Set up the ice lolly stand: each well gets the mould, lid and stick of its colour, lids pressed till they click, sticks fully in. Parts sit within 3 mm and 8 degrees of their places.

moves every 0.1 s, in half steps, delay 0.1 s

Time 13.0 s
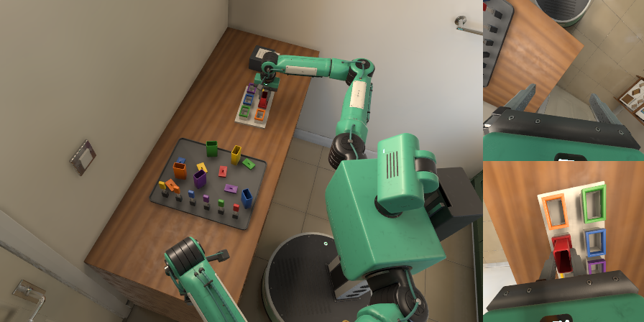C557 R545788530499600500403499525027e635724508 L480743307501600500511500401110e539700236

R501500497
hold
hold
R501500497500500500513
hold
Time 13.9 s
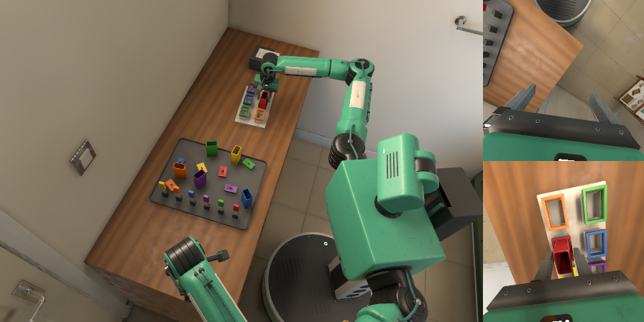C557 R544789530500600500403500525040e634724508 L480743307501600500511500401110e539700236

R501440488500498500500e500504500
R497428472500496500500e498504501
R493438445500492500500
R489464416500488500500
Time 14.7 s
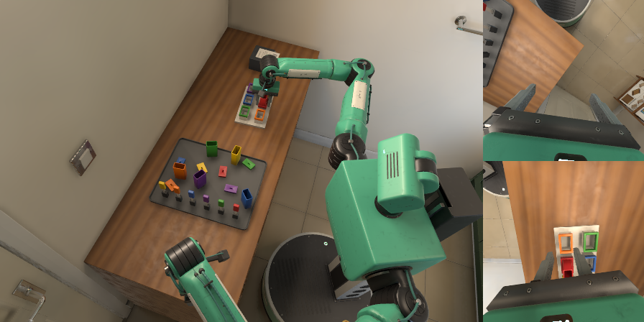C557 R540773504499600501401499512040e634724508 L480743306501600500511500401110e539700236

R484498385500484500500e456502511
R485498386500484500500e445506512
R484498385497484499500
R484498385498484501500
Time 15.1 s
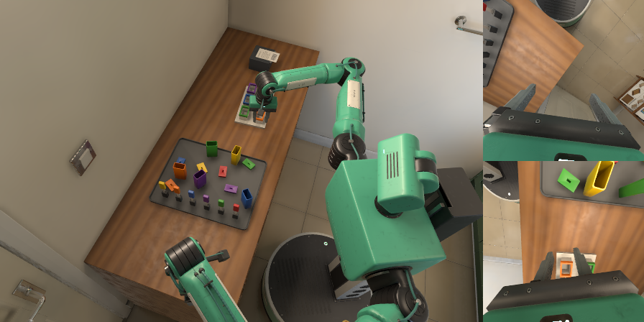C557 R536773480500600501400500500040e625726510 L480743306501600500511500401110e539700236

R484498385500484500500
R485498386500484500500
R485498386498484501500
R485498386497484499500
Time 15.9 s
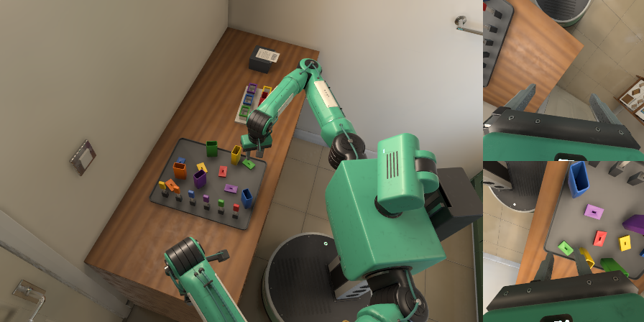C557 R528773432500600500403500476040e582729510 L480743307501600500511500401110e539700236

R484498389500484500500e368506443 Le499502503
R485498391498484501500
R488502401498486501500
R492512421498488501500
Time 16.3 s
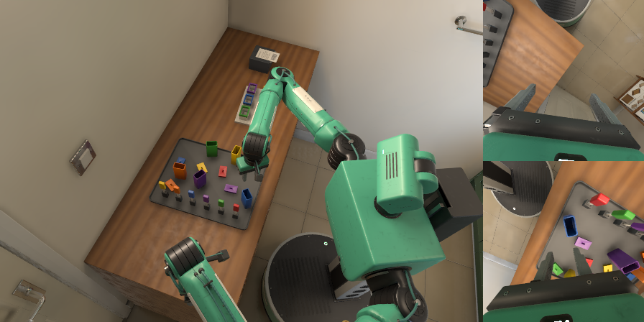C557 R524773408500600500406500465040e553731498 L479743306501600500511500401110e539700236

R496524448500492500500
R498534474
R500532491
R502518499498500501500
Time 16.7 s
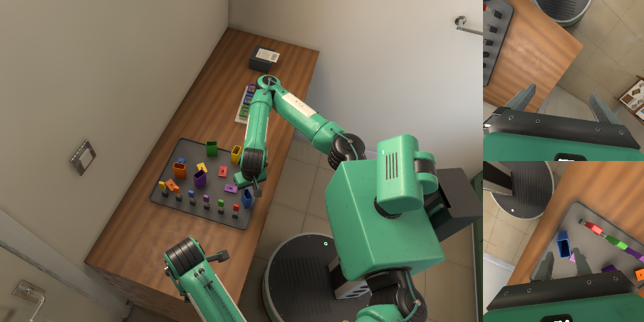C557 R522780399500600501408501460040e541734489 L480743306501600500511500401110e539700236

hold
R502500499
hold
hold
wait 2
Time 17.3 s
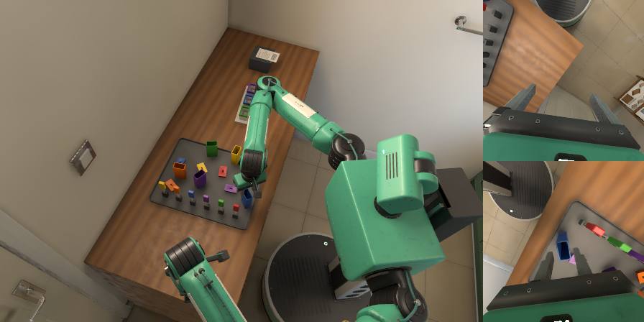C557 R522781399500600500408500460040e541735489 L480743306501600500511500401110e539700236

hold
R504498500
hold
R503500501
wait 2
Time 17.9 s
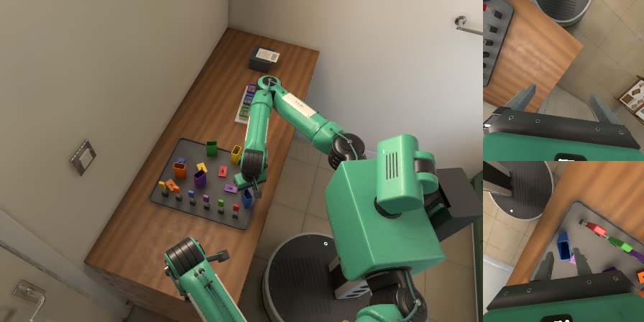C557 R523781399500600500408500460040e542735489 L480743306501600500511500401110e539700236

R502518499
R500540500
R500546500
R502540499
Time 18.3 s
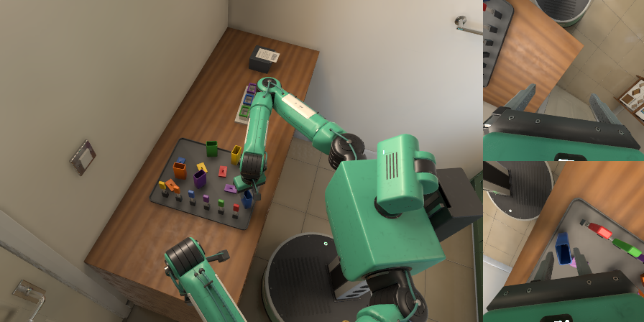C557 R522787399500600500408500460040e542737489 L480743306501600500511500401110e539700236

R504524498e499504498
hold
hold
R502498499500500500460
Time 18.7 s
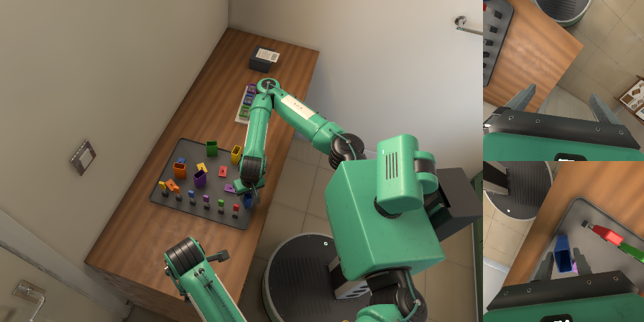C557 R522791399500600500408500460040e542739489 L480743306501600500511500401110e539700236

hold
hold
hold
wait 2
R502474499
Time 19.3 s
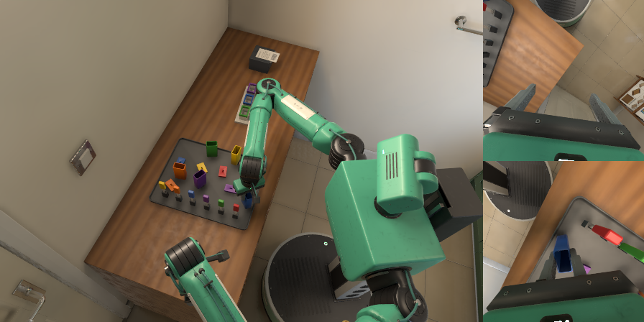C557 R522791399500600500408500460027e542739489 L480743306501600500511500401110e539700236

R503448501
R501424506501500502500
R502414517
R502428544500506500500
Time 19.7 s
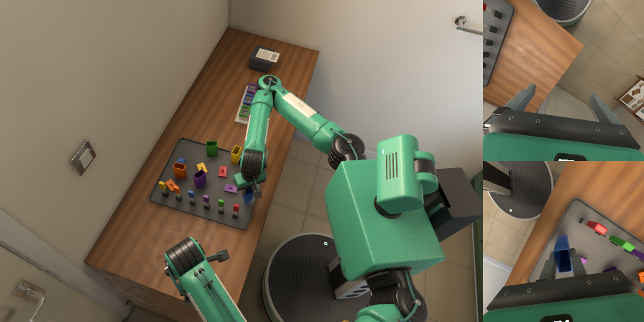C557 R522780400499600500408499460027e542735490 L480743306501600500511500401110e539700236

R505454572500512500500
R505476594500514500500
R504488606500516500500
R502494611502516499500
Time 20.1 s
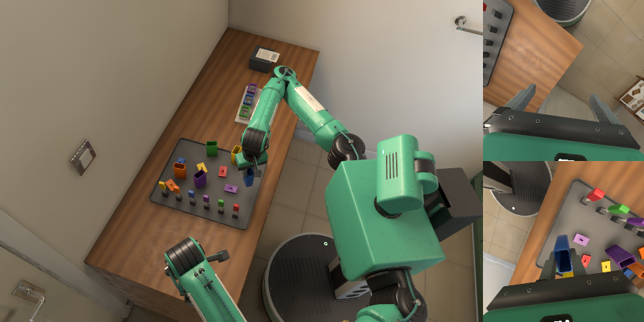C557 R523771417499600499405499468027e556731499 L480743306501600500511500401110e539700236

R503494608502516499500
R503494608502516499500
R504494610500516500500
R504494610501516502500
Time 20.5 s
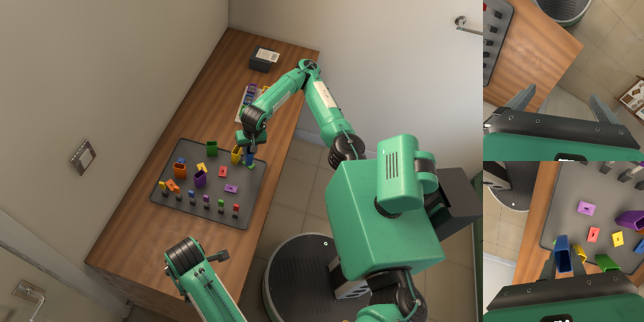C557 R523770441500600500402500480027e580729509 L480743306501600500511500401110e539700236

R505494607501514502500
R503494608502514499500
R503494608502516499500e565498505
R503494608502516499500e560500503
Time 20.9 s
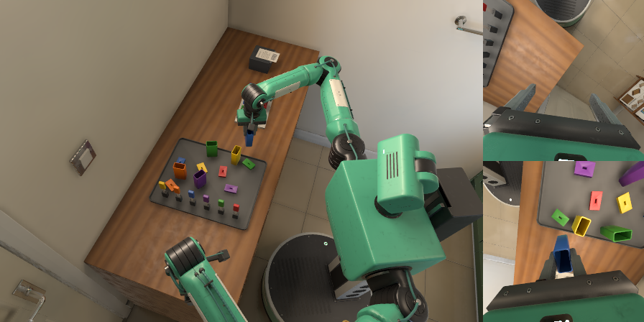C557 R524769464500600499400500490027e601727512 L480743306501600500511500401110e539700236

R503494608501516502500e549502500
R504494610501516502500
R503494608503516501500
R503494608502516499500
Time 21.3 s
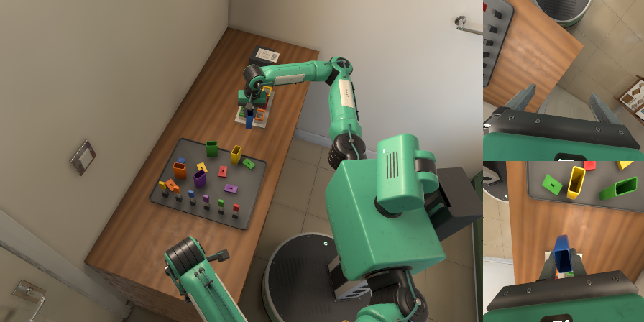C557 R525768488500600499400500503027e613727512 L480743307501600500511500401110e539700236

R503492608500514500500
R504492610501514502500e511502499
R503494608503516501500e500504500
R502494606502516499500e494504501
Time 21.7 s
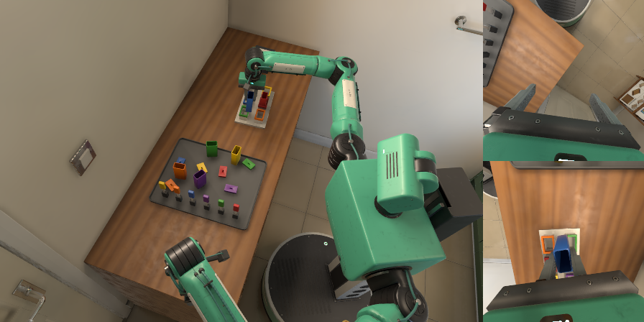C557 R526768512500600499401500514027e618726512 L480743306501600500511500401110e539700236

R502494597502514499500
R503504581503512501500
R501514560503510501500
R501526533
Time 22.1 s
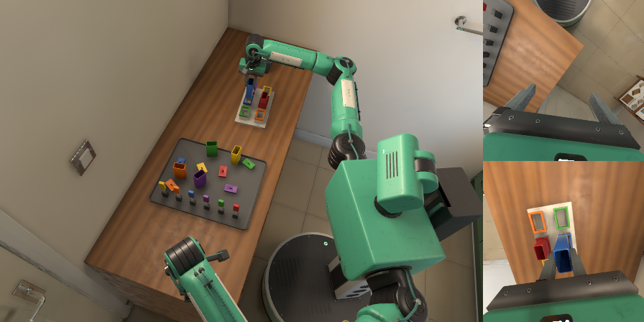C557 R527768532500600499403500524027e617726512 L479743307501600500511500401110e539700236

R502532513
R503524501
R501510497
hold
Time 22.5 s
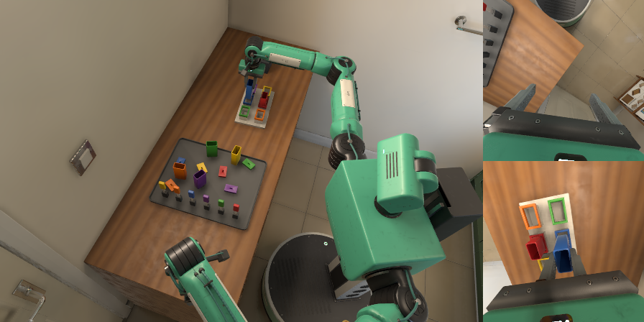C557 R527774535500600500403500525027e617726512 L480743307501600500511500401110e539700236

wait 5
R503496496
hold
hold
hold
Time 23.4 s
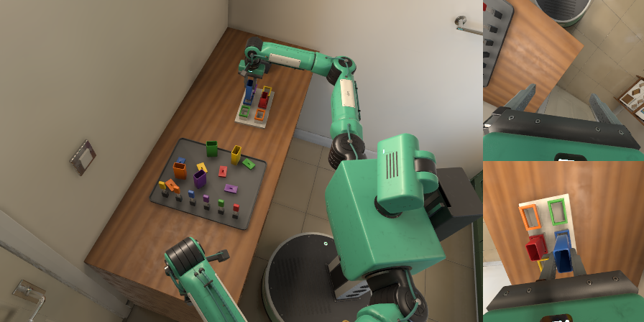C557 R527774535500600500403500525027e617726512 L480743306501600500511500401110e539700236

R502512499
R504524498
R504526498
R502524499
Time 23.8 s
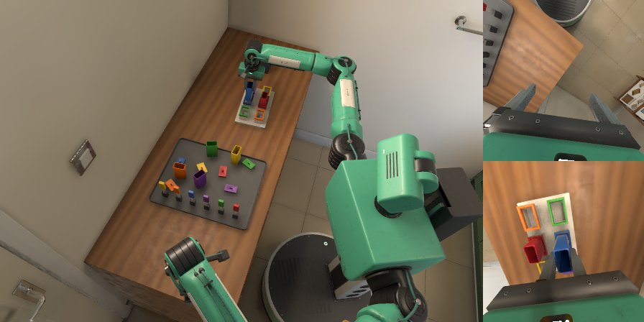C557 R527778535500600500403500525027e617725512 L480743307501600500511500401110e539700236

R502530499
R504536498e498508501
R504532498
R502526499
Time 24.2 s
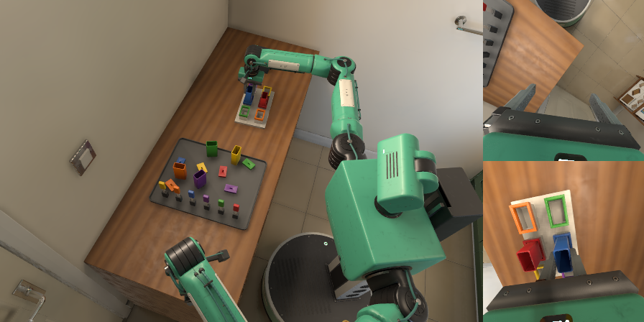C557 R527785535500600500403500525027e617726512 L480743306501600500511500401110e539700236

R501516497
R501510497
hold
hold
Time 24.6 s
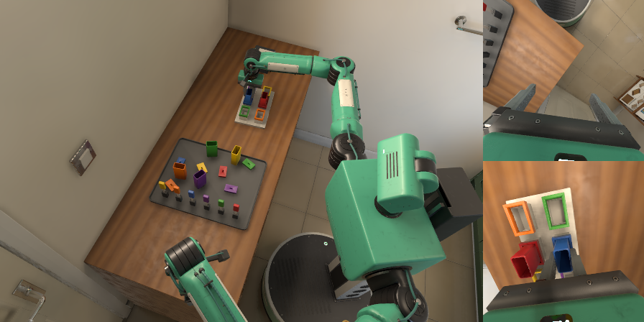C557 R527789535500600500403500525027e616726512 L480743306501600500511500401110e539700236

hold
R502500499498500501513
hold
R502498499500500500500
hold
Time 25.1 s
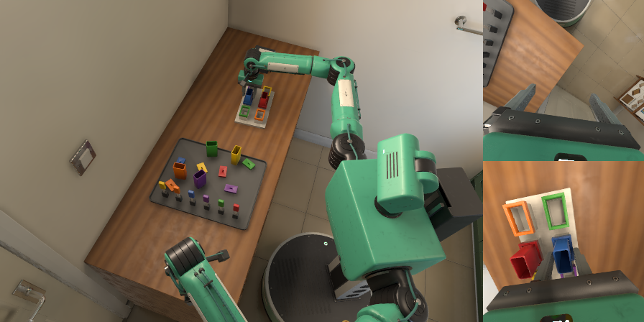C557 R527789535500600499403500525040e616726512 L480743307501600500511500401110e539700236

R503482496
R503460496
R498440492500502500500
R487428479500504500500
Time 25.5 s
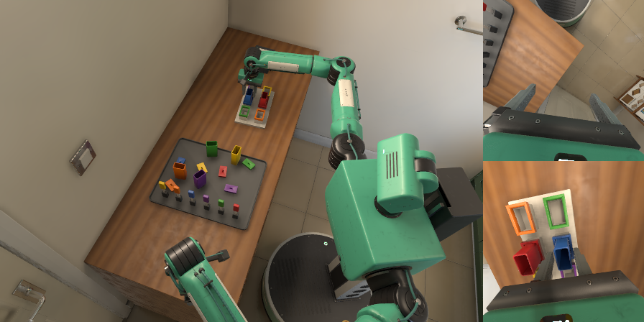C557 R527785535500600499403500525040e617726512 L480743307501600500511500401110e539700236

R474436457500514500500
R458462434500528500500
R447484417500534500500
R442494411500536500500
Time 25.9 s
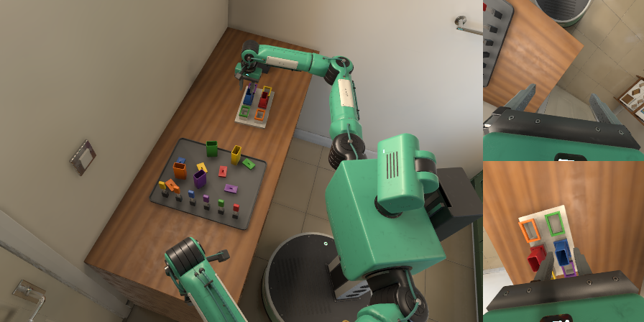C557 R521774527500600499406500535040e612726512 L480743306501600500511500401110e539700236

R441498409500538500500
R439498405500538500500
R441496405500538500500
R441498405500538500500
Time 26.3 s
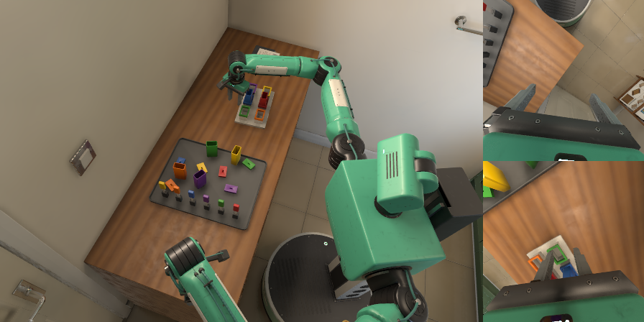C557 R507773508500600500420500560040e600727512 L480743307501600500511500401110e539700236

R440498407500538500500
R439498405500538500500
R441498406501538502500e414506481
R441498405501538502500e413504474
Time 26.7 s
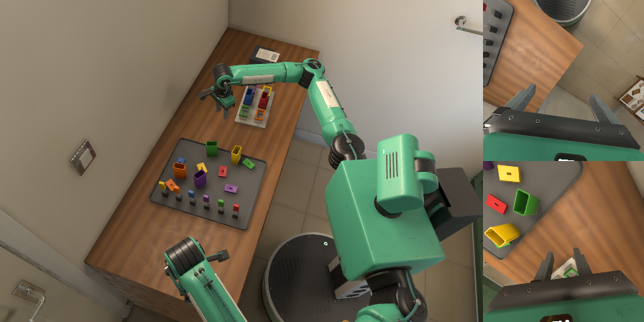C557 R494773488500600500439500580040e583730510 L480743306501600500511500401110e539700236

R440496407500536500500e411504471
R440498407500538500500
R440496407500538500500
R440496407501536502500
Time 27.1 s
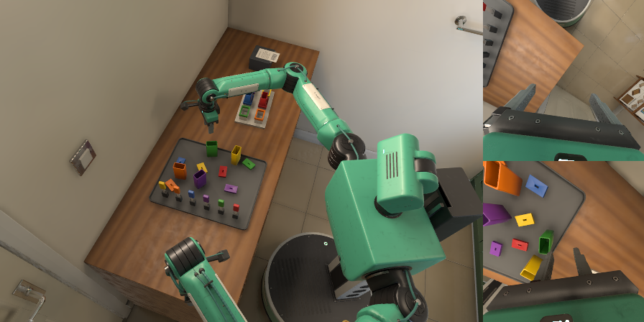C557 R480773468500600500464500593040e565730504 L480743306501600500511500401110e539700236

R440498407501536502500
R441498406501538502500
R442498408500538500500
R442496408498536501500
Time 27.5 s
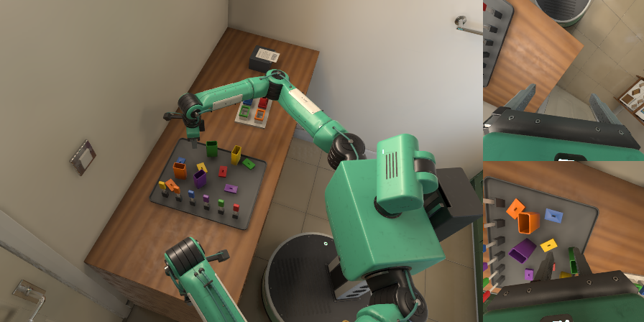C557 R466773449500600500491500600040e547732493 L480743306501600500511500401110e539700236

R449502421499532503500e434496439
R461512437501526502500
R475524459501518502500
R489532479
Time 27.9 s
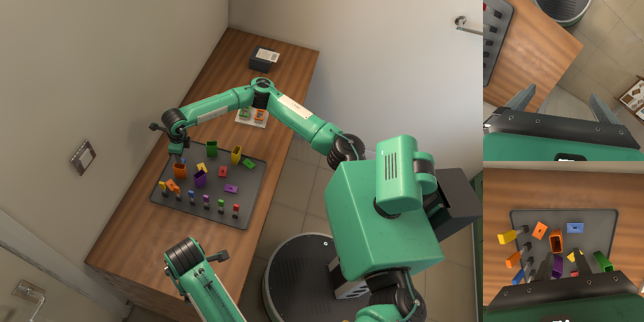C557 R455775432500600500515500599040e533732481 L479743306501600500511500401110e539700236

R499530494
R502518499
R502506499
hold
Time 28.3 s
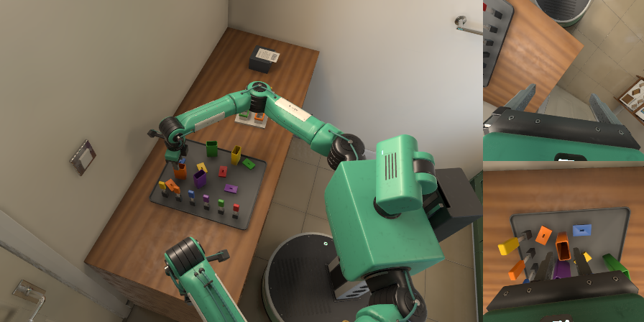C557 R453781430500600500518500598040e531734479 L480743307501600500511500401110e539700236

hold
hold
R505518497
R507540496499500498500
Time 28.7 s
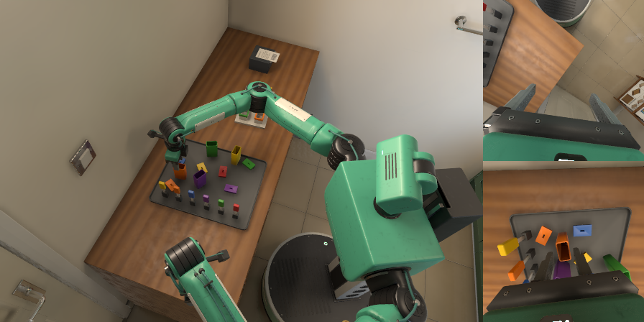C557 R453781429499600500518500598040e531734479 L480743306501600500511500401110e539700236

R505548497
R502540499
R502522499
hold
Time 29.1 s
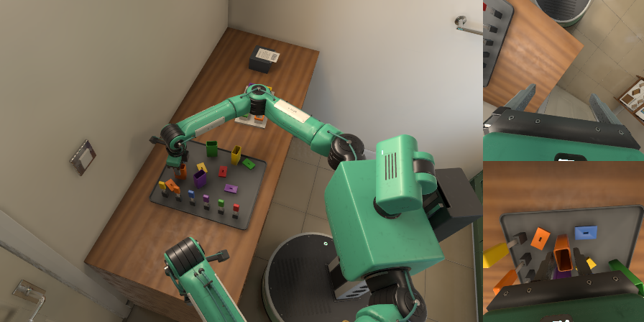C557 R454791429501600500518500598040e532738479 L479743306501600500511500401110e539700236

hold
R504498498501500502460
hold
R502498499
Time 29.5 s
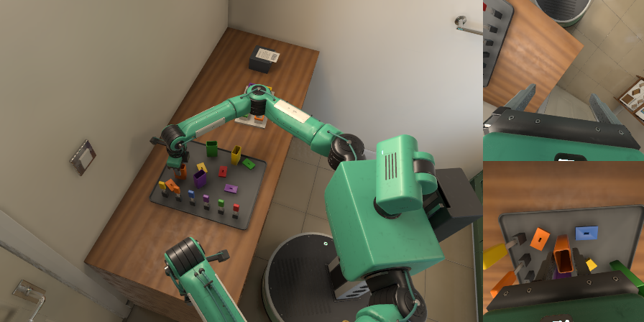C557 R454791429500600500518500598028e532738480 L480743306501600500511500401110e539700236

hold
hold
hold
R502472499
R502444499
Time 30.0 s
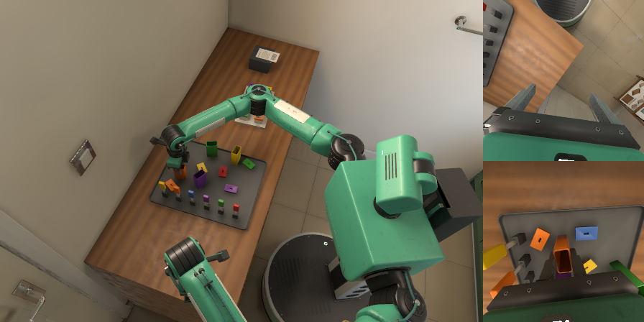C557 R454791429500600500518500598027e532738480 L480743306501600500511500401110e539700236

R502416499
R504400500500498500500
R513400509500496500500
R526414520500492500500
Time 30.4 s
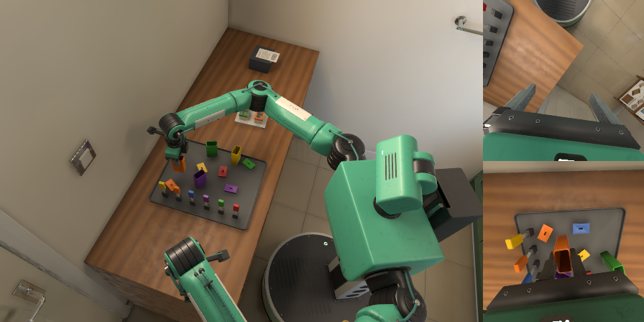C557 R454773429499600499517501599027e531733480 L480743306501600500511500401110e539700236

R545442540500480500500
R562468556501466497500
R573488569501462497500
R577494573499462498500
